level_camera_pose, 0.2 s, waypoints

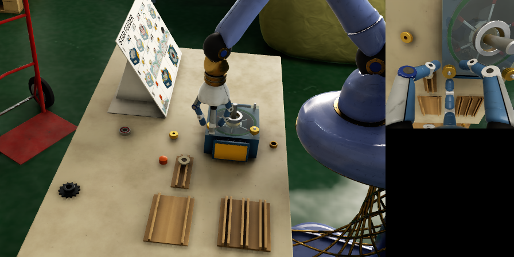R 91 883 1159, 1 100 0, 84 0 -54, 41, tips 0 -28 147, 25 14 146, -25 14 146. Base. Camera 980, 3 61 79, 100 -4 0
R523721540501600500584500446041t500500500i500500500m500500500 B500500500

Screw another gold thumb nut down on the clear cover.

R523721540500600500600500496035t500502500i498500501m501499500
